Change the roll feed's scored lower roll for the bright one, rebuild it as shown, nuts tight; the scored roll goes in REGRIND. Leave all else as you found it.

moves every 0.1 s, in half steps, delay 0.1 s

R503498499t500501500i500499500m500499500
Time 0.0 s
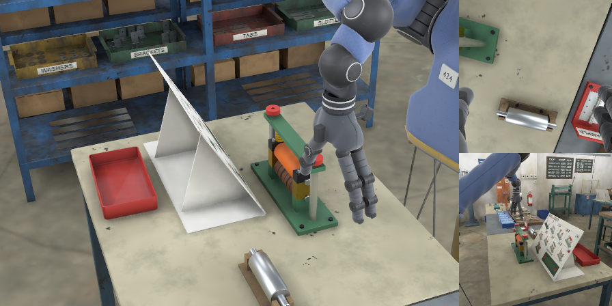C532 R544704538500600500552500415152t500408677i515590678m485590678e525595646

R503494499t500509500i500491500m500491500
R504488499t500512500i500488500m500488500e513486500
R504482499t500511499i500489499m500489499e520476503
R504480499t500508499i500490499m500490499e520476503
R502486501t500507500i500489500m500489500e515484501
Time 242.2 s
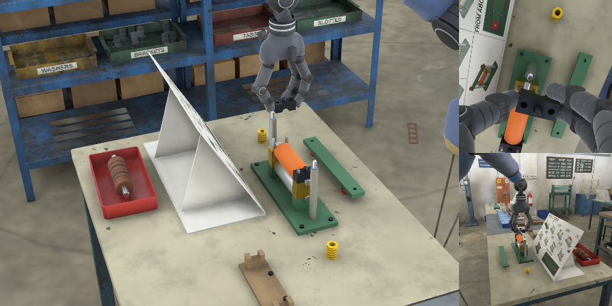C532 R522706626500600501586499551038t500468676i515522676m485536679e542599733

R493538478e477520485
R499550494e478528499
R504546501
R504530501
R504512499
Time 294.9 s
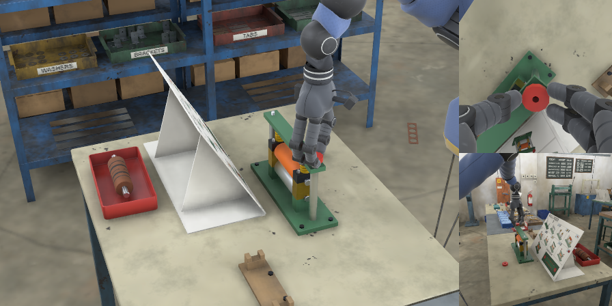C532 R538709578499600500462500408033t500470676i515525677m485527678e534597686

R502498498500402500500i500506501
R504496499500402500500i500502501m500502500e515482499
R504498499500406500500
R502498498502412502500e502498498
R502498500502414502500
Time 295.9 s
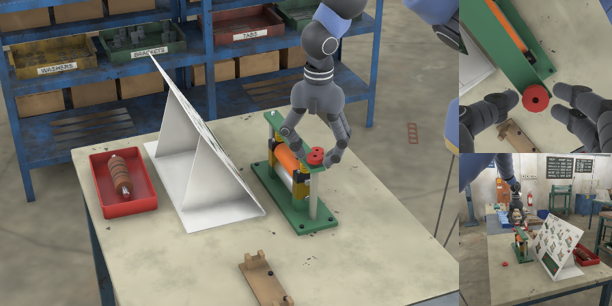C532 R539709578500600500600500493042t500467676i515531678m485532678e542588684

R504498499500402502500e517480496
R502496500500404500500
R502496500500404500500e517482496
R502500498500404500500
R504498499500404500500e521480490
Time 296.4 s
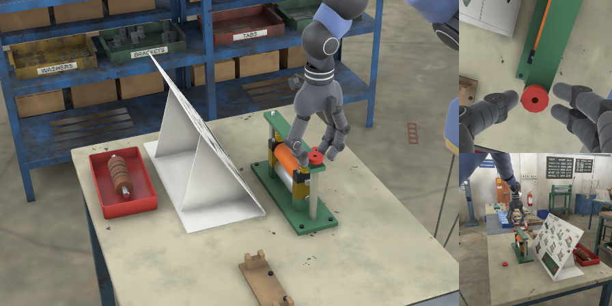C532 R538709578499600500565500576042t500467676i515531678m485532678e547582683

R504496499500404500500
R504498499500402502500
R502500500500402502500e523482491
R502498498502404500500
R504496499502404500500
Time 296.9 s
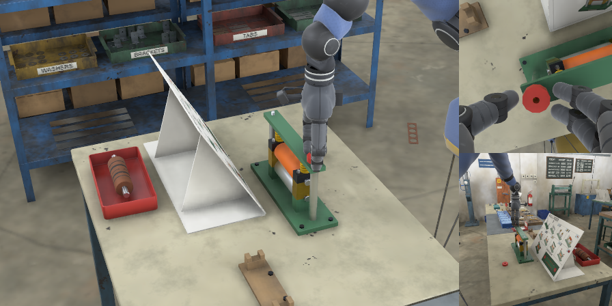C532 R539709578499600501479499598042t500467676i515531678m485532678e554576680

R502496498500404500500e523480491
R502500500500404500500
R504498499500404500500e525480487
R504498499500404500500
R504498499500404500500
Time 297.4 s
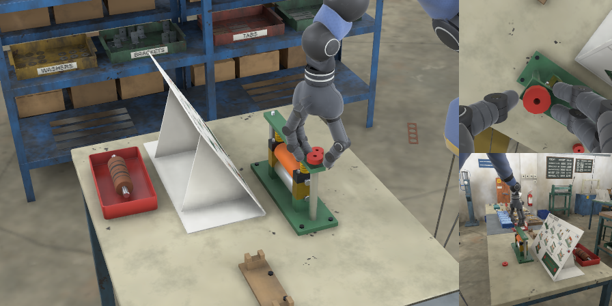C532 R539709578499600501409499542042t500467676i515531678m485532678e562569677

R502498498500404500500e526482485
R502498500500408500500
R502496498500440500500
R502496498500478500500
hold
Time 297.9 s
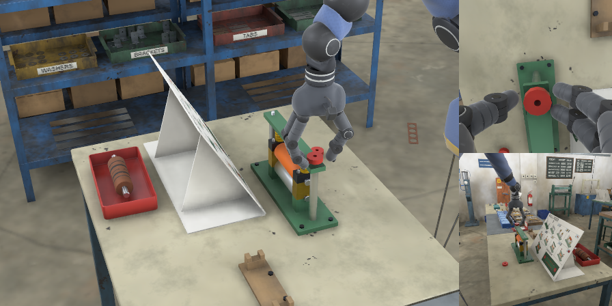C532 R539709578499600500402499479042t500467676i515531678m485532678e567566674

hold
Rt500503500i500496500m500497500
Rt500511500i500488500m500489500
R502496500t500512500m500489500e484510507
Rt500502499i500497499m500498499e482512508
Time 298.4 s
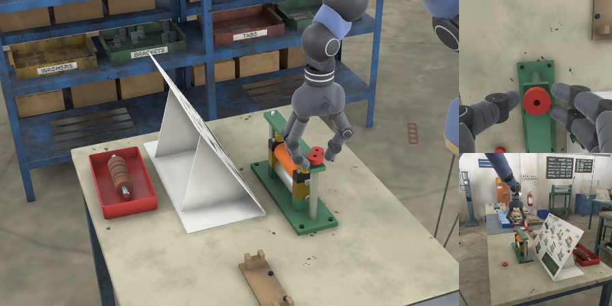C532 R539709578499600500402500479030t500473677i515525678m485526678e566566675

R502498500t500511495i500492496m500491496
Rt500523490i500484493m500483494
Rt500530487i500479492m500478492
Rt500528487
R502496500500504502500t500528487i500479492m500478492
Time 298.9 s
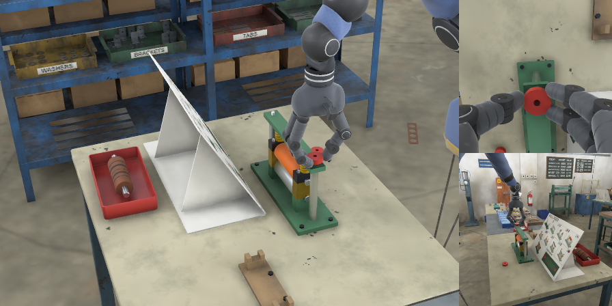C532 R539710578500600500402500479024t500476675i515521677m485523677e565567675

R502496500500536502500e459530519
R502494500500576500500
R500494502498594498500t500527488
R502496500500598500500
R502494502500598500500
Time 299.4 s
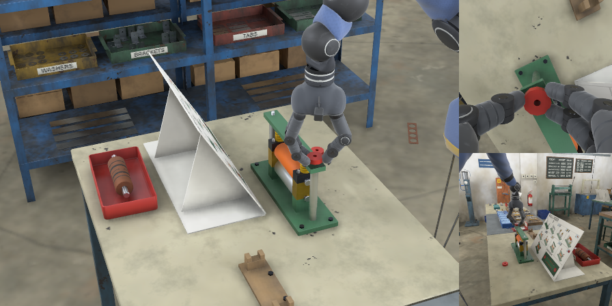C532 R539710578500600500406500535024t500476675i515521677m485523677e555574680

R503494503500596500500e472524508
R503496503500596500500
R505496503500598500500e476524507
R505494503500598500500
R505494503500598500500
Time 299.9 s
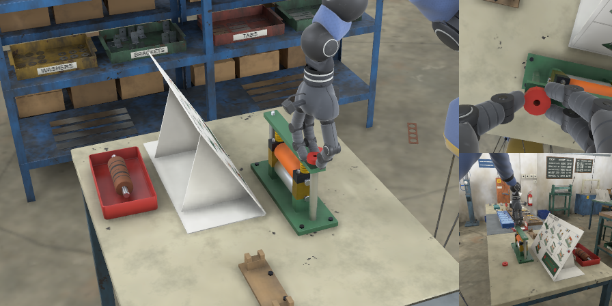C532 R538710578499600500480500598024t500476676i515521677m485523677e549581683

R505496503500598500500e476524505
R508494502500598500500
R508494502500596500500
R508496502500596498500e479522503
R508494500500598498500e481520502
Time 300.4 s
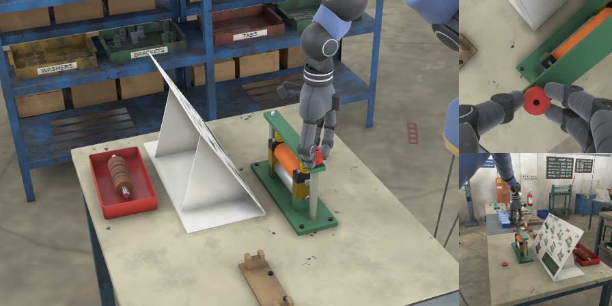C532 R538710578499600500566501575024t500475676i515520677m485522677e543587685

R508494500500598500500t500529487i500481493e479522501
R506494499500596500500e479524501
R506494499500596500500
R507494497500596500500e481524502
R507494497500598500500
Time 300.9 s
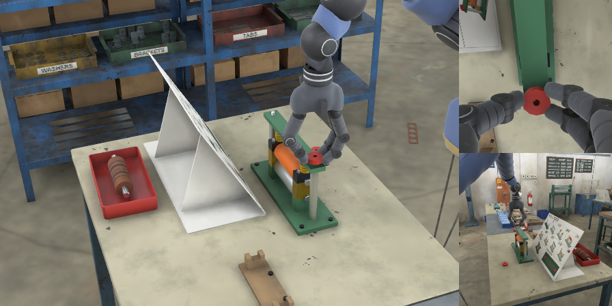C532 R538710578499600500600501501024t500475676i515520677m485523677e538593686

R505494497500598500500e483522502
R505494497498598500500
R505494497498598500500e483520502
R503494497500596500500
R503494497500596500500e486520499
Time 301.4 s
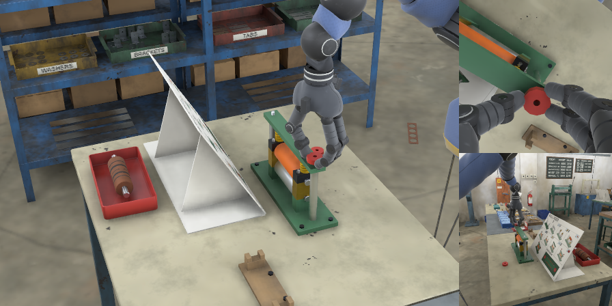C532 R539710579499600500561500421024t500476676i515521677m485523677e533598686

R503494497500596500500
R501494496498596500500e487520501
R501494496498598502500
R500494498500598502500
R498494498500598500500e488518499
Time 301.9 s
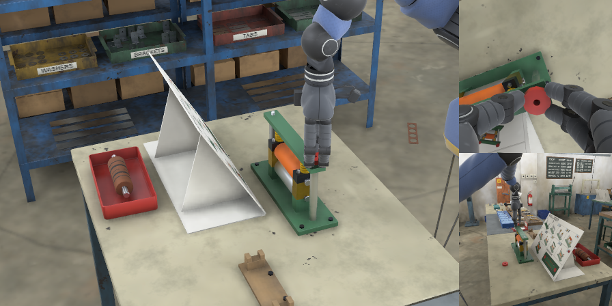C532 R539710578499600500473500404024t500476676i515521677m485523677e530604686

R498494498500588500500
R498494500500552500500
hold
R498494500500502502500
hold
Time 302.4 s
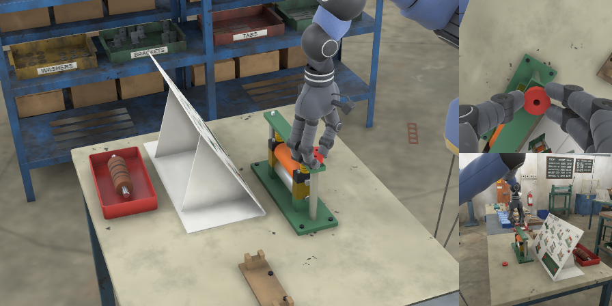C532 R539710578500600500430500429024t500475676i515521678m485523677e528606686

hold
Rt500521492i500486495m500485495e508488502
R498492500t500506498i500496499m500496499e514478501
Rt500499500i500501500m500501500e516476502
R500492500500492500500t500498500i500502500m500502500e514478503
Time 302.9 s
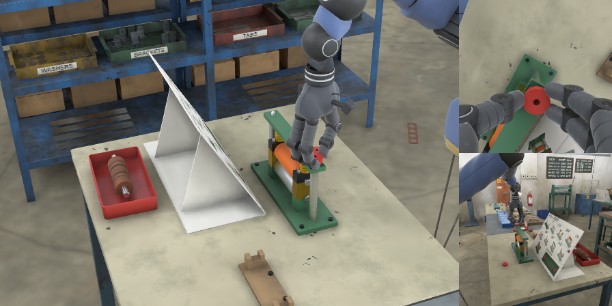C532 R539710578499600500430500429027t500473676i515521678m485523678e531602686

R500492500500458500500t500498500i500504500m500504500e514480503
R502494500500422502500t500497500i500505500m500505500e512482501
R504498501502406502500t500495499i500508499m500506500
R504498499502402500500t500496500i500506500e513484499
R503498497500402500500i500504500
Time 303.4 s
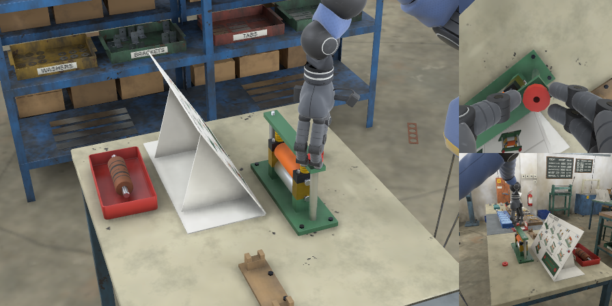C532 R539709578499600500490500401040t500467676i515530678m485530678e534597686

R502496498500404500500m500502500e513484499
R504496499502406500500
R504498499502410500500e513482497
R502500498500414500500e504496501
R502498500500412500500
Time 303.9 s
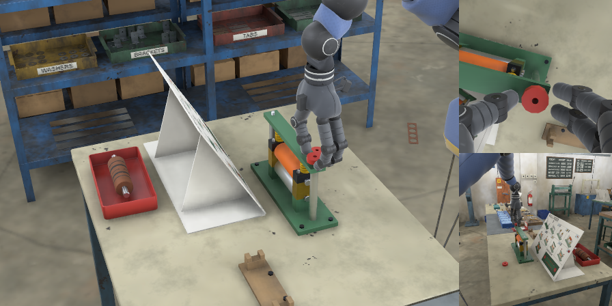C532 R539709578499600501564501423042t500467677i515531678m485532678e538592685

R502498500500406500500
R502496498500404502500
R504496499500404502500e515482495
R504498499502404500500
R502498498502404500500e518480494
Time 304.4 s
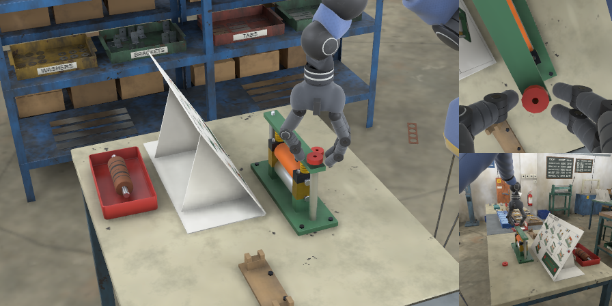C532 R539709578499600500599501512042t500467677i515531678m485532678e541588684

R502498498500404500500
R504498499500404500500e517482498
R502498500500404500500
R502496498500402502500e518480494
R504498499500402502500
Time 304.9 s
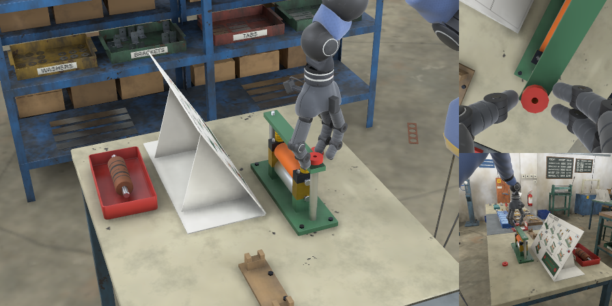C532 R538710578499600500550500587042t500467677i515531678m485532678e547582683

R504498499500404500500e520480492
R502500500500404500500
R502496498500404500500
R504496499500404500500e523480489
R504498499500404500500
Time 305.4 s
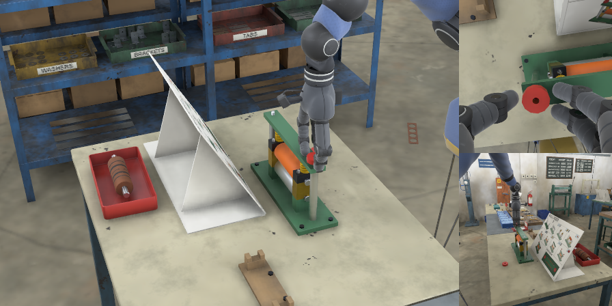C532 R538710578500600500461500592042t500467677i515531678m485532678e554576681

R504498499500404502500
R502498500500404502500e525480487
R502498498500404500500
R504498499502404500500
R504500501502404500500e526482483
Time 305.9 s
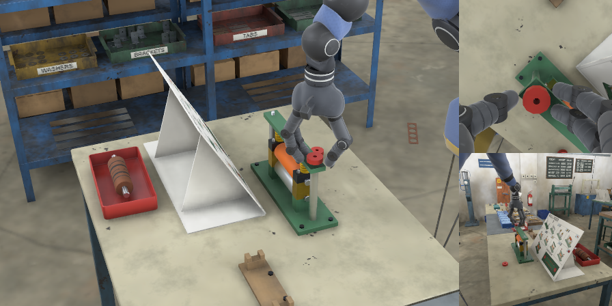C532 R539710578499600500406499533042t500467677i515531678m485532678e561570677

R502498498500408500500
R502496498500440500500
R502496500500478500500
hold
hold
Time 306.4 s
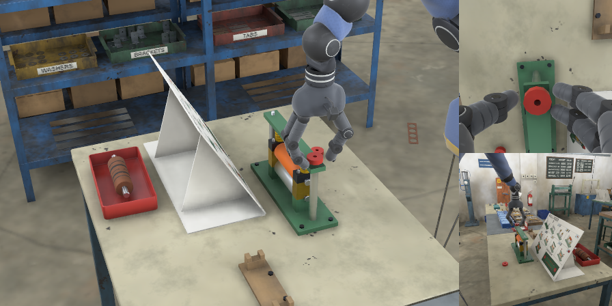C532 R539710578499600500402499479042t500467677i515531678m485532678e565567676

Rt500503500i500497500m500498500
Rt500512500i500489500m500489500
R505496497t500512500i500489500e485510505
Rt500501500i500499500m500498500
Rt500506497i500496498m500496498
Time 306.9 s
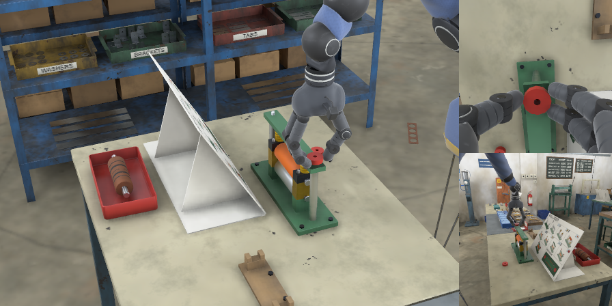C532 R539709578499600500402499480027t500475677i515524678m485525678e564568676

R502498498t500518492i500487495m500488495
Rt500528487i500479492m500480492
Rt500528487i500479492m500480492
Rt500528487i500479492m500479492
Rm500479493
R502496498500504500500
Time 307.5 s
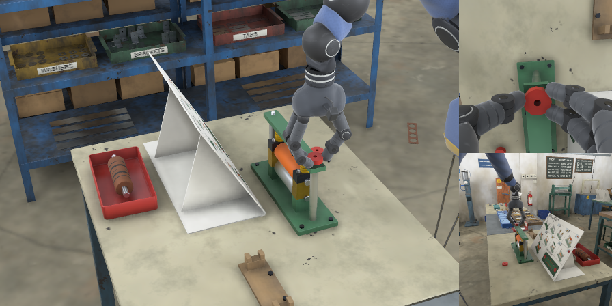C532 R539710578499600500402499480024t500476675i515522677m485523677e564568676

R502496498500538500500
R502496500500576500500
R502496500500592500500
R502496500500596500500e471524512
R504496501500598500500
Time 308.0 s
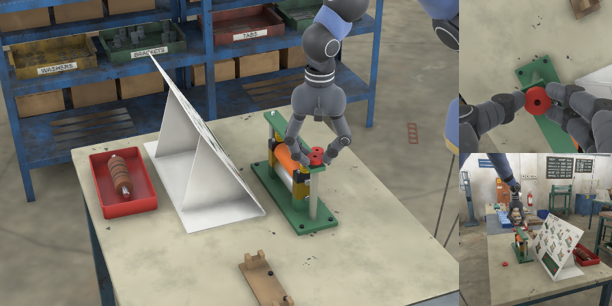C532 R539710578499600500406499535024t500476675i515522677m485523677e557573679

R503496503500598500500
R503496503500596500500e471524512
R505496503500596500500
R505496503500598500500e473524510
R505496503500598500500
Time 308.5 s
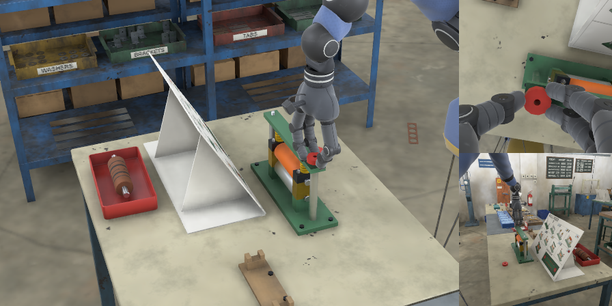C532 R538710578499600500472500596024t500476675i515522677m485523677e550579682

R508496502500596500500e476524507
R508496502500596500500e475524509
R508496502500596500500e475524509
R508496502500596500500e476524507
R508496500500596500500e476524507
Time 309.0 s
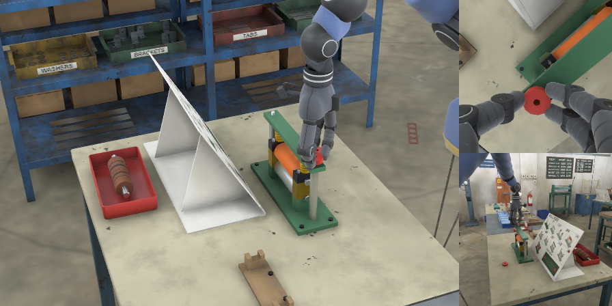C532 R538710578499600500567500574024t500476676i515521677m485522677e544585684

R508494500500598500500e476526505
R508496500498598500500e478526505
R509496498498596500500e478524505
R509494498500596500500e479524501
R507494497500596500500e480524500
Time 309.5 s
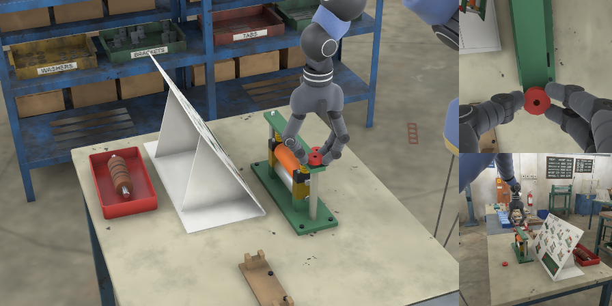C532 R538710578499600500600501491024t500476676i515521677m485522677e539591685

R507496497500596500500
R507496495498596500500e483524502
R505494495498596500500
R505494495500596500500e484522500
R503496495500598500500
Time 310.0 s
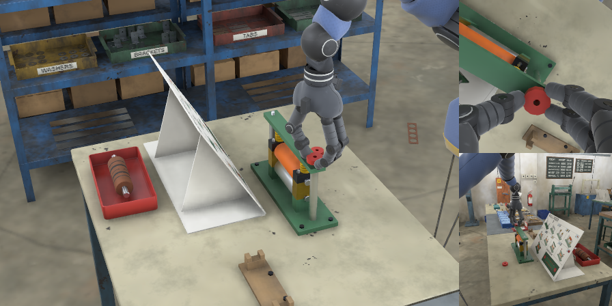C532 R539710579499600500552501415024t500476676i515521677m485523677e534597686

R503494495500596500500e484520500
R503494497498596500500
R501496496498596500500e487520503
R501494496500596500500
R501494496500598500500e488518499
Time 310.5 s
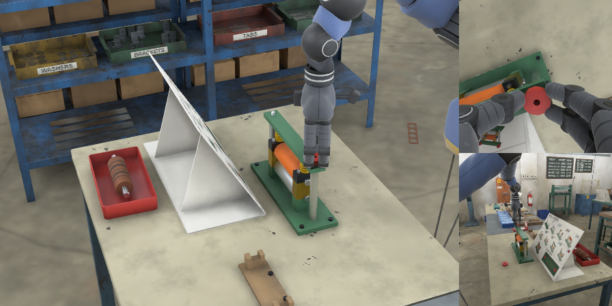C532 R539710578500600500473500404024t500476676i515521677m485522677e531602686

R500494498500588500500
R500494498500552502500
hold
hold
Rt500527488i500481493m500481493
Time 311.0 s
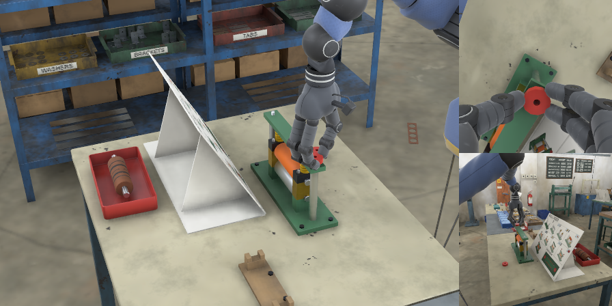C532 R539710578499600500429500430024t500476676i515521677m485522677e529605686

R498494500500500500500t500513495i500491497m500491497e505490503
R498492500t500499500i500500501m500500501e512482503
R500492498t500499500i500501500m500502500e514480501
R500492500500492500500t500498500i500503500m500503500e514480501
R502492500500458500500t500498499i500504499m500504499e514480501
